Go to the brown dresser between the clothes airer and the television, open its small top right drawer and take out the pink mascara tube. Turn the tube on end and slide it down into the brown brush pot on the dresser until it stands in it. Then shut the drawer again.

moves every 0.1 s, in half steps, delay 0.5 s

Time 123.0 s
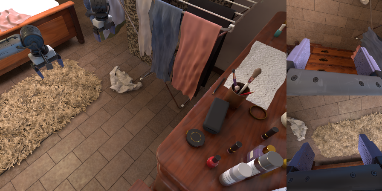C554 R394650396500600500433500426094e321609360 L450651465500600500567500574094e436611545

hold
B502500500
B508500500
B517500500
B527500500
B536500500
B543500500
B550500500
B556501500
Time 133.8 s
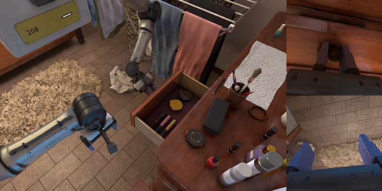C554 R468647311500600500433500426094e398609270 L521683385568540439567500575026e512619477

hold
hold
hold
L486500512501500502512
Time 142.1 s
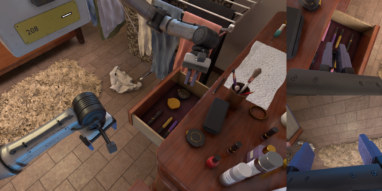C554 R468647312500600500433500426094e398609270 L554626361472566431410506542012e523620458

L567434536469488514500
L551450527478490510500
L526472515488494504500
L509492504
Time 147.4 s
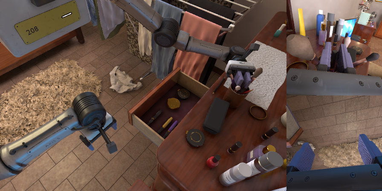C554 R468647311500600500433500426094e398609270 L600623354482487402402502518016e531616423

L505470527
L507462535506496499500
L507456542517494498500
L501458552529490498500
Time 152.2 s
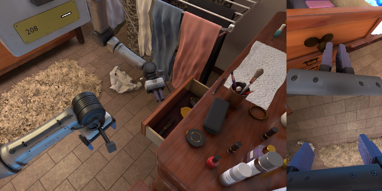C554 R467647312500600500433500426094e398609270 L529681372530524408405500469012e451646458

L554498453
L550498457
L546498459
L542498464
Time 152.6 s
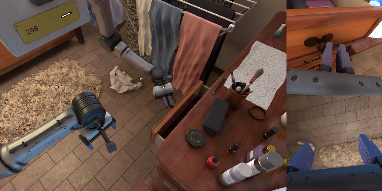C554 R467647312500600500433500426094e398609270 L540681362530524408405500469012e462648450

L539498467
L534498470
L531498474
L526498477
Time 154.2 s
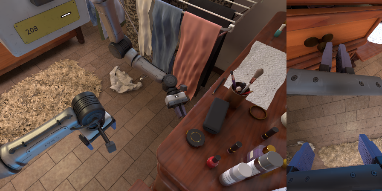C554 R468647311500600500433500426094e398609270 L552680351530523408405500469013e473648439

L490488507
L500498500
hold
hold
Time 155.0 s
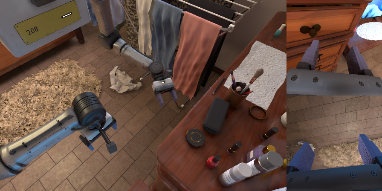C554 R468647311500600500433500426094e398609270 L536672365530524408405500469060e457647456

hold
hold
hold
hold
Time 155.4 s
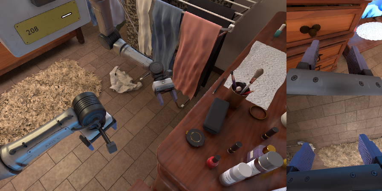C554 R468647311500600500433500426094e398609270 L536672365530524408405500469060e457647456

hold
hold
hold
hold
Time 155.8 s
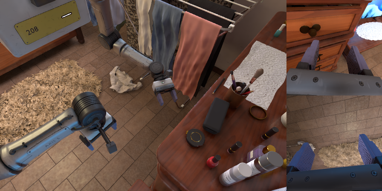C554 R468647312500600500433500426094e398609270 L536672365530524408405500469060e457647456

done
